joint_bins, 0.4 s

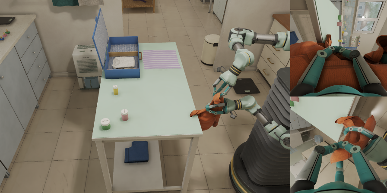R joints 88 23 -87 107 87 -94 -55, 573 -13 1005, 51 19 -84, -85 21 -48, 0, tips 0 -5 145, 7 1 147, -6 9 148. L joints 23 3 -54 97 -32 -73 -63, 596 -13 903, 100 0 -10, 8 50 86, 0, tips 0 3 148, 5 -5 148, -5 -5 148. Torso joints 377. Base. Camera 999 952 1855, -2 -75 -66, -100 4 -1

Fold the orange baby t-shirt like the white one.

124 128 126 130 123 129 131 84 128 128 128 128 128 128 128 128 128 127 130 123 125 125 127 137 98 128 128 128 128 128 128 128 128 128 127 128 128 128
